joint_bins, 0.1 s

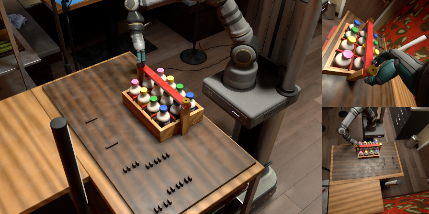R joints 52 24 8 87 33 82 -114, 407 -219 183, 0 0 -100, 50 87 0, 43, tips 13 10 105, 20 66 105, 5 66 105. Torso joints 524. Base. Camera 994 734 977, -43 -59 -68, -81 58 0

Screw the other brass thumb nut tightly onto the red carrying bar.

127 127 128 128 128 128 129 127 128 128 128 128 128 128 128 128 128 128 128 128 128
